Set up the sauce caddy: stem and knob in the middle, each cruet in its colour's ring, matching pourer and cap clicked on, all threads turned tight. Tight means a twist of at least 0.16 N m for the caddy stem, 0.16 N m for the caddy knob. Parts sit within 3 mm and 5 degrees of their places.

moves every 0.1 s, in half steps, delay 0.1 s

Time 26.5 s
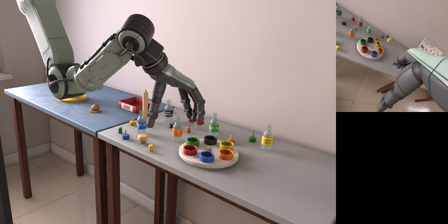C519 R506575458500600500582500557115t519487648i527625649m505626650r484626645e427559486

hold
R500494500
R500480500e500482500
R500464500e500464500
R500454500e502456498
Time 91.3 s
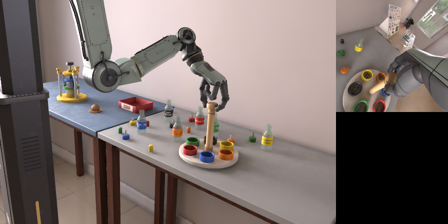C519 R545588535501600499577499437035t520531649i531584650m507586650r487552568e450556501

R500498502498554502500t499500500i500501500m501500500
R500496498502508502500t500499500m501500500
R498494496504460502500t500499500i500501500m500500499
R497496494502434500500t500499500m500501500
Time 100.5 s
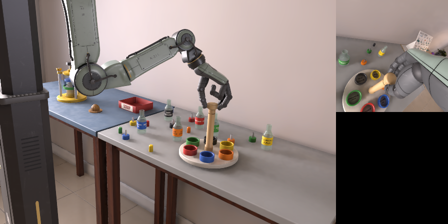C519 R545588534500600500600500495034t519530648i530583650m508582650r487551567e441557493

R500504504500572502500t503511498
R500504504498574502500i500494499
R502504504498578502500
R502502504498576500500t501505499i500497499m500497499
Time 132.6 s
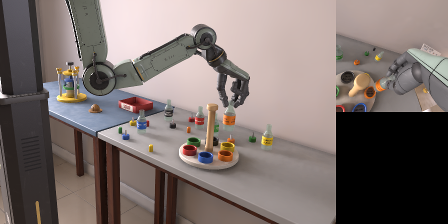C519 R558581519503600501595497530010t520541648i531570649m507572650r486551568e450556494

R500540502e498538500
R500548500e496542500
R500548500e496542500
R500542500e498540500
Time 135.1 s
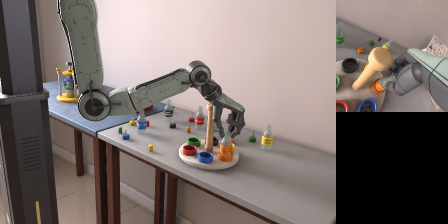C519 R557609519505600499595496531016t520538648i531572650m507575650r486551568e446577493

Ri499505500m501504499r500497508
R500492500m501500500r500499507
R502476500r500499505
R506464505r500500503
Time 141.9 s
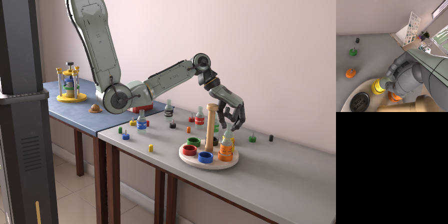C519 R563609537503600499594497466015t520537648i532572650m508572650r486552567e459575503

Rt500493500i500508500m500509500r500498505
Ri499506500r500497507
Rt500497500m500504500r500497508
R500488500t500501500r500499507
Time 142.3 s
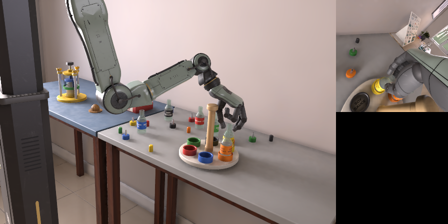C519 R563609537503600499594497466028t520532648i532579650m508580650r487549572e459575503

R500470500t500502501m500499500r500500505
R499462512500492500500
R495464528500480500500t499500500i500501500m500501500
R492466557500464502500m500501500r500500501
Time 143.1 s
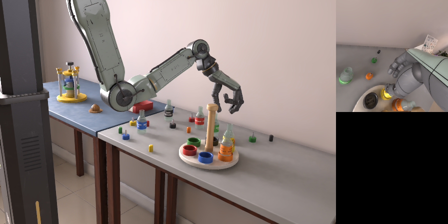C519 R560597556501600500600499506029t519532648i531580650m508581650r486548580e462573507

R484534611502432502500
R488544589504444500500
R493542562504460500500
R494530532502476500500
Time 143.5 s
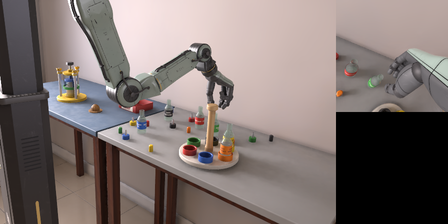C519 R556603579500600499585501553029t519532648i531580650m508581650r486548580e466571512

R497512510
R500504502
hold
Rt500499500
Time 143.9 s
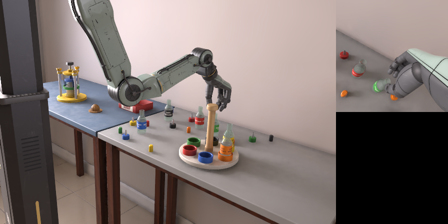C519 R556607584500600499579500561029t519532648i531580650m508581650r486548580e467571513

R500510500t500503500i500496500m500497500
R500526500502500500500t500504500i500495500m500495500
R500534498i500495500
R500530498t500503500i500495500m500495500
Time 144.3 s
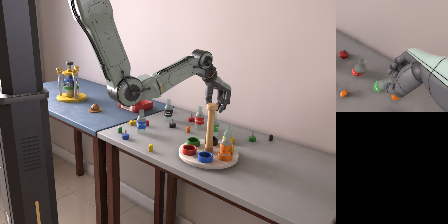C519 R556610584500600500579500561024t519534648i531577650m508578650r486548580e467571512

R498520500t500503500i500495500m500495500
Rt500503500i500495500m500495500
Rt500503500i500495500m501500500
R500500500t500499500i500499500m500499500
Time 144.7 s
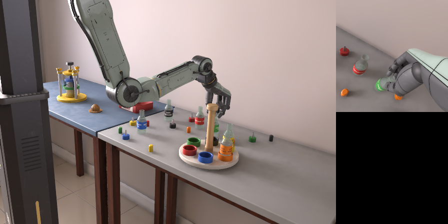C519 R556614584500600501579500561016t519537648i531571650m508573650r486548580e466572512

Rt501510497i499496498m500495498r500500498
Rt502517495i498493497m499491496r500500496
Rt502518495i498492497
Rm499492496r500500496
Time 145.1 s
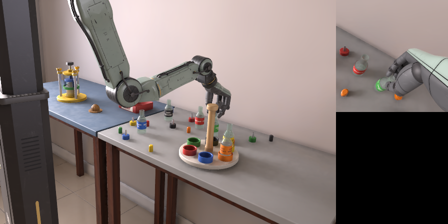C519 R556614584500600501579500561013t520539648i531570650m508572650r486548578e466572512

Rm500492497r500500497
R500492500r500500497
R500478500i499492497r500501497
R491468489500494498500
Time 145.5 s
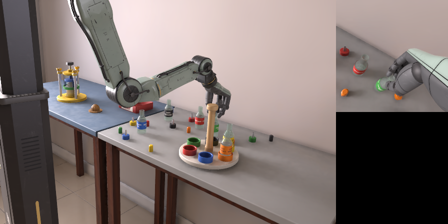C519 R556614584500600501579500561012t520539648i531570650m508571650r487548573e466572512

R479468472500484498500r500501497
R462466447500470498500t501517494i498492497m499491496r500501497
R448460428502458498500t502519494i498490497m499490496r500501497
R439462415502454500500t502522492i498489496m499489495r500501498
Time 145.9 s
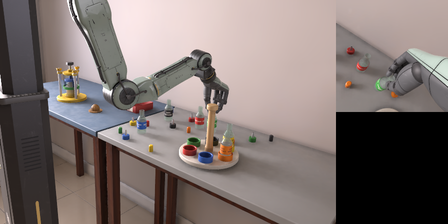C519 R553608579501600501573499568012t520539648i531570650m508571650r486550570e463573507

R436468406502454500500t502523492m500488495r500502499
R438480407502460500500i497489496
R444492409500470502500
R456502427498478502500
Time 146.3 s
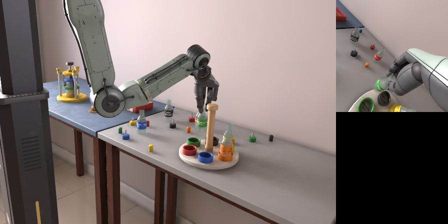C519 R538600558503600504544495590011t519540648i531569650m508571650r486552568e453576498

R473508453498486502500
R487510476
R495506491
hold
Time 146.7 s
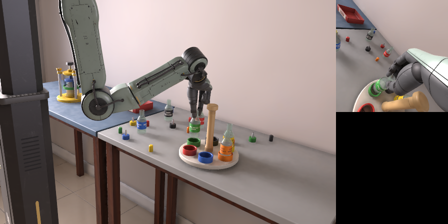C519 R531601546502600504534496594011t519540648i531569650m508571650r486552568e447577494

hold
R502508498498498500500
R502516498
R502526500
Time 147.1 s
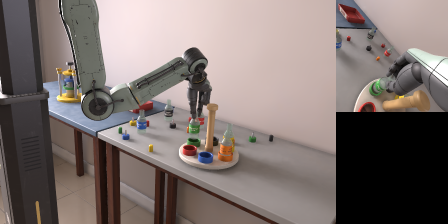C519 R531602546502600503533497594011t519540648i531569650m508571650r486552568e447577494

R500532500t503517495i498491497m499491496
R500528500t501506499i499497499m500497499
R500520498t500499500i500501500m500501500
R500510500
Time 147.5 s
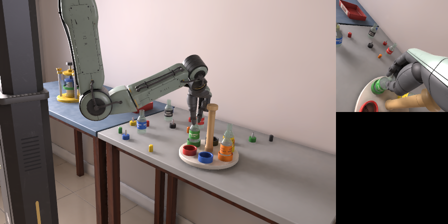C519 R531608546501600503533497594012t519539648i531570650m508572650r486552568e445577494

R500504500i500501500m500501500
Rt500500499m500501500
Rt500497500i500503500m500503500
Rt500494500i500508499m500507499r500498503
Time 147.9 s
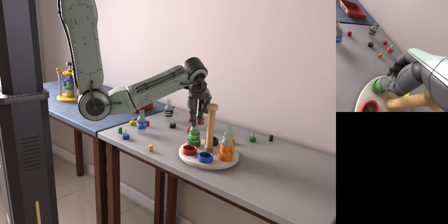C519 R531609546502600503533497594016t519538648i531572650m508574650r486552568e445577494

Ri500509499r500497507
Rt500497500i500505500m500503500r500497508
R500494500t501500501i500501501r500499507
R500478500r500499505
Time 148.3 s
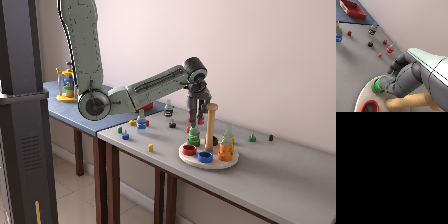C519 R531609546502600503533497594029t519532648i531580650m508580650r487549575e445577494

R502464504i500499500r500500503
R504464519500504500500r500500502
R510470541498508502500t500499500i500501500m500501500
R518476576498514502500
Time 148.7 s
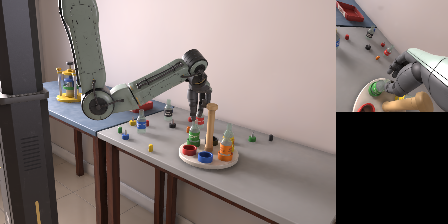C519 R531602549502600502535497594028t520533649i531579650m508580650r486549579e447577494

R523486603498518502500
R523500615498518502500
R521510619500520502500
R519516621500524500500
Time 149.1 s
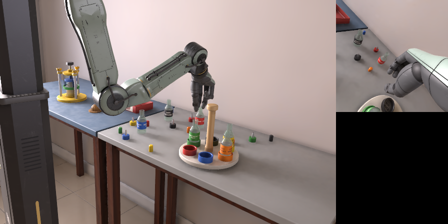C519 R536601571500600499547501588030t519532649i531580650m508581650r486549580e456575502

R519518619502524498500
R517518615502524498500
R515518600502524498500
R512518572502518498500
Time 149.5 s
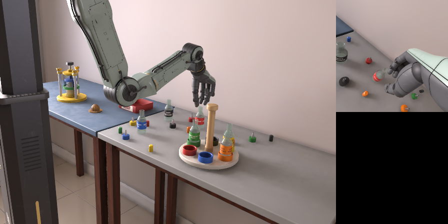C519 R540604597499600499562501578030t519532649i531580650m508581650r486549580e464572514

R507516543502510498500
R502508516
hold
hold
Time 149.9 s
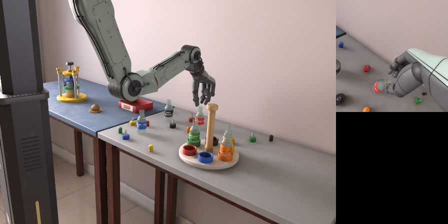C519 R542607605500600500567500574030t519532649i531580650m508581650r486549580e466569520

hold
R502518498t500504500i500497500m500498500
R502536498t500506500i500495500m500495500
R500536498t500506500i500494500m500495500
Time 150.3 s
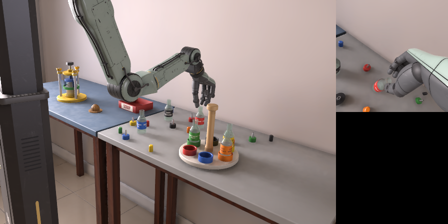C519 R542610605500600500567500574026t520534649i531579650m508580650r486549580e466570520

R500526500t500506500i500494500m500495500
R500512500t500505500i500494500m500495500
Rt500505500i500494500m500495500
R500500500t500505498i499497499m500498499
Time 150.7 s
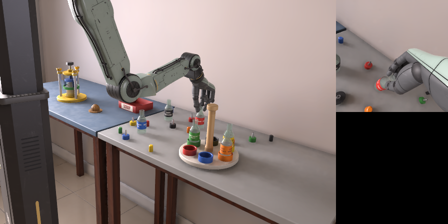C519 R542614605500600500567500574015t520539649i531572651m508574650r486549580e465570519

Rt501515495i498494497m500495497r500500497
Rt502524491i498490496m499491495r500500496
Rt503526491i498488496m499489495
Ri498488496m499488495r500500497
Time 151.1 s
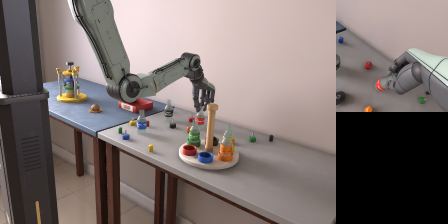C519 R542614605500600500567500574011t520542648i531571650m508573649r487549576e465570519

Rr500500497
R500498500t502523491r500500497
R500486500r500501497
R498474496500504500500r500501497
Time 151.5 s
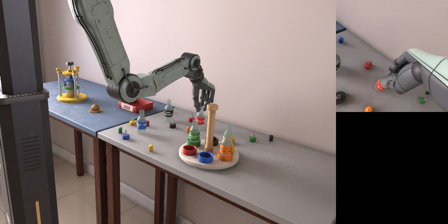C519 R542614605500600500567500574011t520543648i531571650m507573650r487549573e465570519

R488466479500514498500
R477462457500526498500r500501497
R461458433502540498500
R449456414502552498500
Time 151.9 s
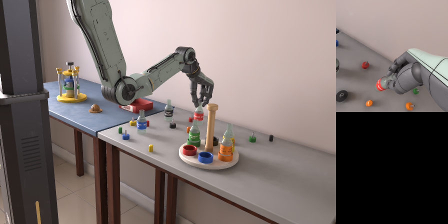C519 R538606598501600501578499563010t520543648i531571650m507573650r486550569e461572516

R444460403500560498500r500501499
R443466399498562498500
R445476397498562500500
R447484396498562502500
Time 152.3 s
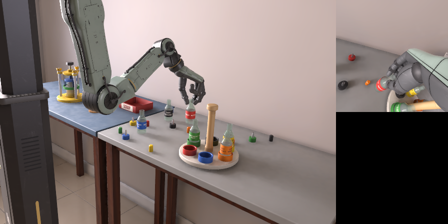C519 R526598577504600502597496523010t520543648i531571650m507573650r486551568e448576504

R450492390498562502500
R458500387498560502500
R478506389496554502500
R498510391496546502500
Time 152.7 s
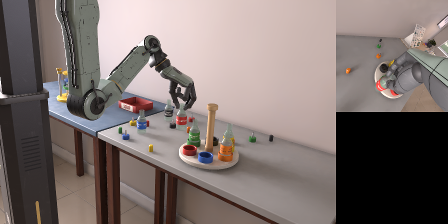C519 R517596553504600501597496477010t520543648i531571650m507573650r486551568e439577493

R524514396498534502500
R544516408498524502500
R543516434498516502500
R530516463
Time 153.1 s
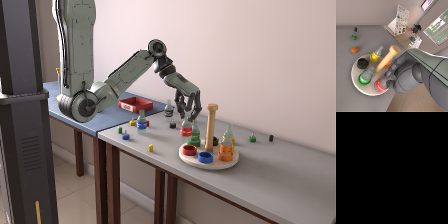C519 R522599531503600500589498455010t520543648i531571650m507573650r486551568e434577488

R516510486
hold
R500500498498500498500
hold
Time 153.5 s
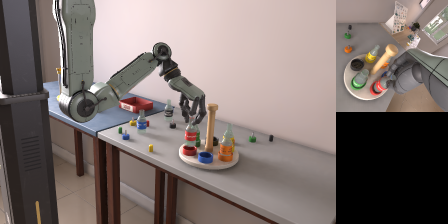C519 R525601528502600499589497454010t520543648i531571650m507573650r486551568e434577488

hold
R500506502
R498516502500502498500
R498526502
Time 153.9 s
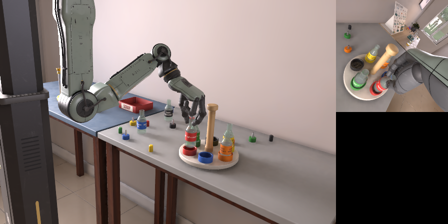C519 R525602528503600499589497454010t520543648i531571650m507573650r486551568e433577488

R498530500t501517494i498490497m500490496
R500528500t500506498i499497499m500497499
R500522500t500499500i500501500m500501500
hold
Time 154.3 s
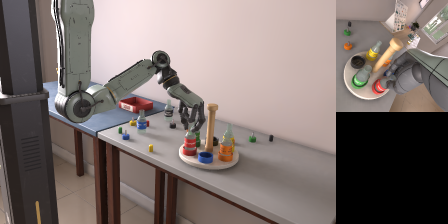C519 R525608528504600499588496453012t519541648i531572650m507574650r486551568e431577486

R500502500i500501500m500501500
Rt500500499i500501500
Rt500498500i500503500m500503500
Rt500492500i500507499m500507499r500499503
Rt500491500i499508499m500508499r500498507
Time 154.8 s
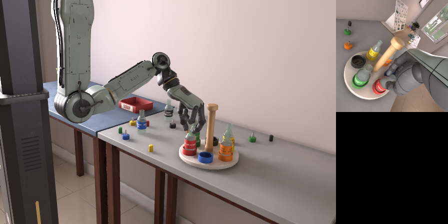C519 R525609528504600499588496453018t519539648i531575650m507577650r486551568e431577486

Rt500494500i500505500m501504500r500497508
Rm501500500r500499507
R500486500i500499500m500498500r500499505
R498468500m500498500r500500503
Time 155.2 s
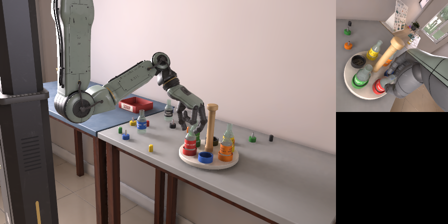C519 R525609528504600499588496453031t519532648i531582650m508583650r487548576e431577486

R487462507500498502500
R472466517500496502500
R447468538500488502500
R425470562502476504500
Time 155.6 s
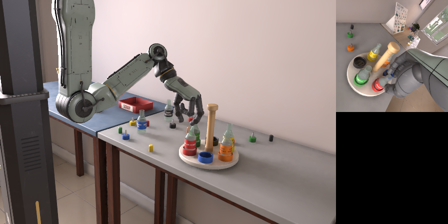C519 R521601531503600499590497456030t519532648i531581650m508581649r487548579e432577487

R417480579501466506500
R417494591501458506500
R423504598502456504500
R426512601502458502500
